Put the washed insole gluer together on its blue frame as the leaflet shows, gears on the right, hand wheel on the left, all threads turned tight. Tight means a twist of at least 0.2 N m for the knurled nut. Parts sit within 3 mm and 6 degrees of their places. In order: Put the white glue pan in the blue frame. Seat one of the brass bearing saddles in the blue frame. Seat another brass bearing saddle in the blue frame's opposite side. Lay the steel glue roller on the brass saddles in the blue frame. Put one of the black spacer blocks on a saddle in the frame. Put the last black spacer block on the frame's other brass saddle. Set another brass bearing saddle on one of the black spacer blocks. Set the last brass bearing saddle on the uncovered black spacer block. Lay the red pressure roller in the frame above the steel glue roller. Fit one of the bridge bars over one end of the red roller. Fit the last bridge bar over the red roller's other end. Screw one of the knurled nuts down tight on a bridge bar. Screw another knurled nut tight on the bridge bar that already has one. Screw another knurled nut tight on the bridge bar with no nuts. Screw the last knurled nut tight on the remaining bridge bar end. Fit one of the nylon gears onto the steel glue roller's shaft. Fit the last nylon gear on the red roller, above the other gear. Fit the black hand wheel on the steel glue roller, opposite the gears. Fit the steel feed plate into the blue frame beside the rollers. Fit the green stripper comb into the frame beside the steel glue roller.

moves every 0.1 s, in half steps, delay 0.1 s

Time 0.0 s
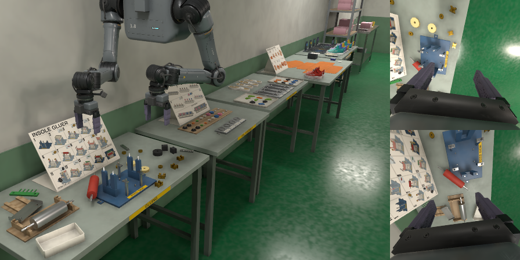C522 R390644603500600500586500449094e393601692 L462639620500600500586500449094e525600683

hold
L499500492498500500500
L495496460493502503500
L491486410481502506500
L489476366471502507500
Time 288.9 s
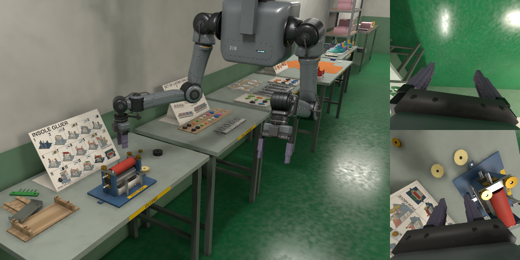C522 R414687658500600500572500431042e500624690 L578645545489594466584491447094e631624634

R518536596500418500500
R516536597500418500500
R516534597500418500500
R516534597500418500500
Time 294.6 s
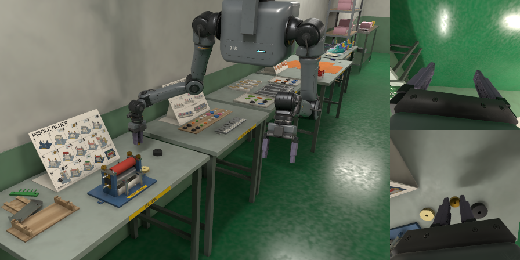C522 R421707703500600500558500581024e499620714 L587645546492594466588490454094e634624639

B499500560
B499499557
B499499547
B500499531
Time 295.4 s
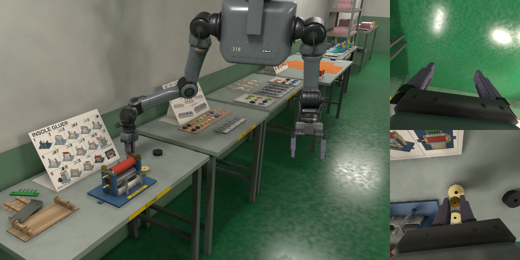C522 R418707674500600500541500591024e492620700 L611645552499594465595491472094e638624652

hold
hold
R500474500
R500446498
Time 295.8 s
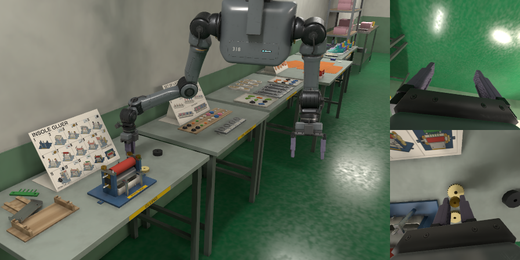C522 R418707674500600500541500591024e492620700 L611645552499594465595490472094e639624652

R499428494
R498422490500502500500e512516422
R499428482500504500500e515516397
R501442473502506498500e515508395
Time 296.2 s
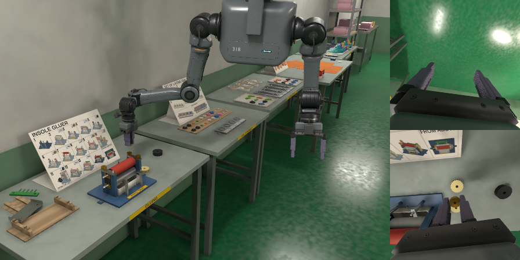C522 R418689671499600499543501590024e496624685 L611645552499594465595490472094e639624652

R501454461502510498500e513502416
R499464449502512500500e509500441
R498472433500514500500e503498461
R496478415500518500500
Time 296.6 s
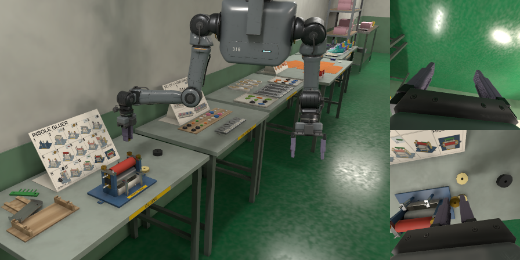C522 R418681663500600500549500587024e498624672 L611645552499594465595490472094e639624652

R496486405500522500500
R496494401500522500500
R496500401498522500500
R497504399498524500500
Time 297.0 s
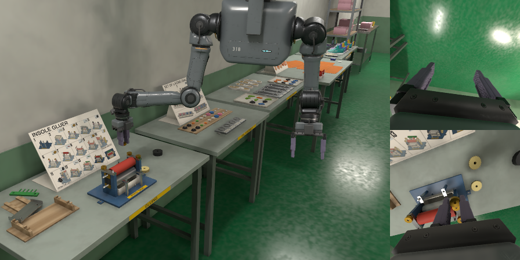C522 R417679639500600500564500576024e495623668 L611645552499594465595490472094e639624652

R498506401498522500500
R497508399498522500500
R495510399500522500500
R495510399500522500500
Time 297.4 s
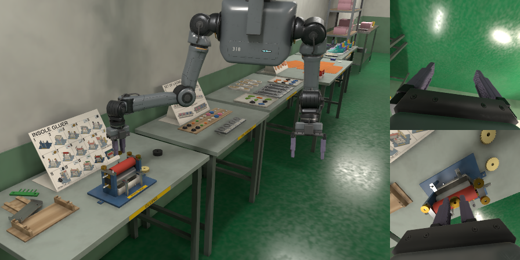C522 R416681616500600501577499564024e486621665 L611645552499594465595490472094e639624652

R496510403498522500500
R497510409498522500500
R497508429498516500500
R497504454498510500500
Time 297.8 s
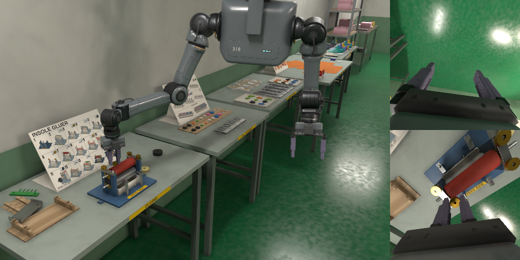C522 R415683597500600500586500551024e478616658 L611645552499594465595490472094e639624652

R500502478
R500500490
hold
R500500500
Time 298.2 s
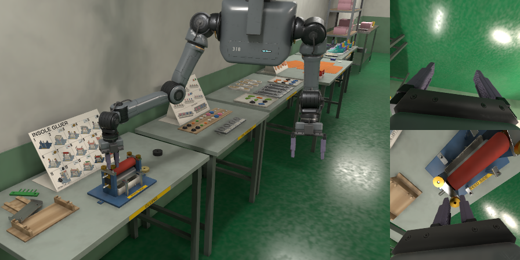C522 R415683594500600500587500550024e477615656 L611645552499594465595490472094e639624652

hold
hold
R500500500500502500500
R500504500
R500508500500500502500
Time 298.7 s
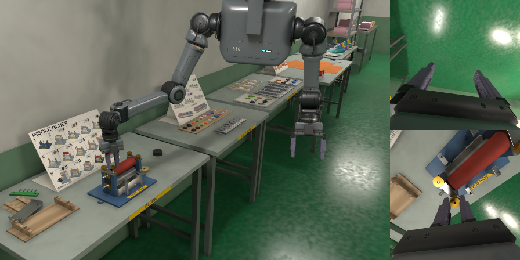C522 R415684594500600500587500549024e477615656 L611645552499594465595490472094e639624652

R498510500500500502500
R498512500
R500510500
R500510500
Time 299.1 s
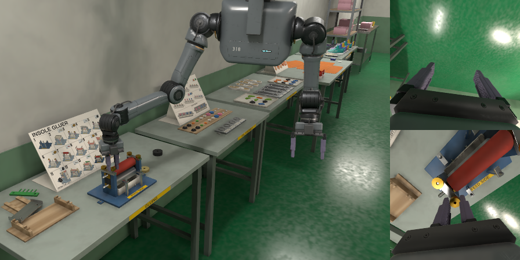C522 R415686594500600500587500549024e476615656 L611645552499594465595491472094e639624652

R500508500
hold
hold
hold
R500500500500544500500
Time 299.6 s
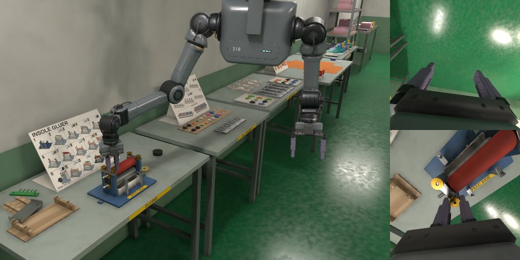C522 R415687594499600500587501549024e475615656 L611645552499594465595491472094e639624652

R500500500500588500500
R500500500500602500500
R500500500500604500500
R500500500498604500500
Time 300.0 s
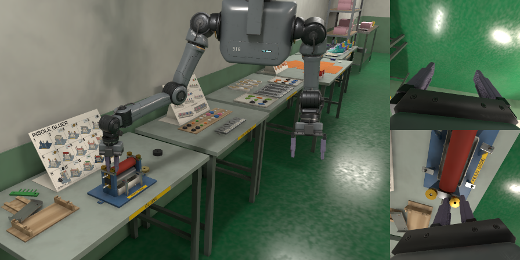C522 R415687594500600501598501479024e480616655 L611645552499594465595490472094e639624652

R500500500498602500500
R500500500500602500500
R500500500500604500500
R500500500498604500500
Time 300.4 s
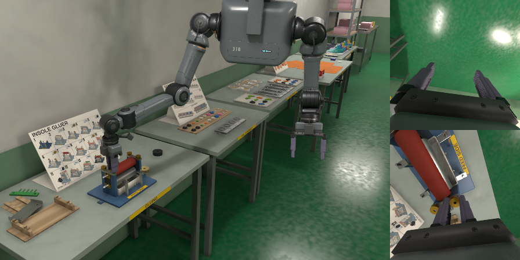C522 R415687594500600500553501415024e482616652 L611645552499594465595490472094e639624652

R500500500498602500500
R500500500500602500500
R500500500500602500500
R500500500498602500500
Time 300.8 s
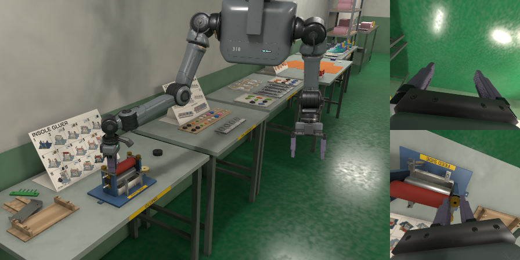C522 R415687594499600501477501403024e483614646 L611645552499594465595490472094e639624652

R500500500498602500500
R500500500498602500500
R500500500498602500500
R500500500498602500500
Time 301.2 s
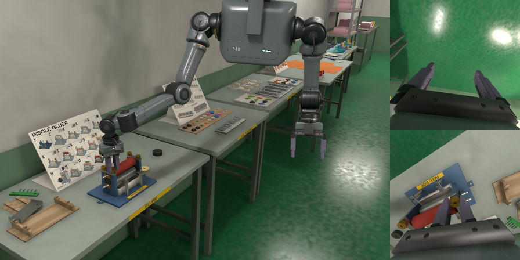C522 R415687594500600500420500440024e484611640 L611645552499594465595490472094e639624652

R500500500500602500500
R500500500500602500500
R500500500498602500500
R500500500498600500500
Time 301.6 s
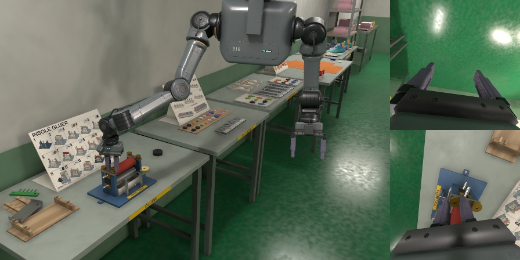C522 R415687594500600500403500525024e483603629 L611645552499594465595490472094e639624652

R500500500500600500500
R500500500500602500500
R500500500500602500500
R500500500500602500500e495482483
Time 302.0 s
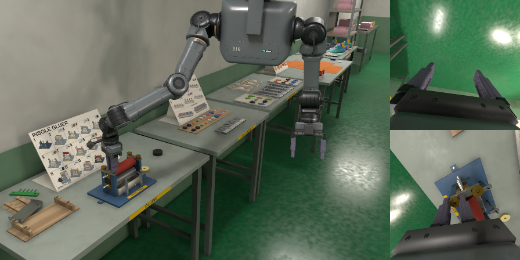C522 R415687594500600500441500581024e482599624 L611645552499594465595490472094e639624652

R500502500500602500500
R500502500500602500500
R500502500500602500500
R500502500500602500500
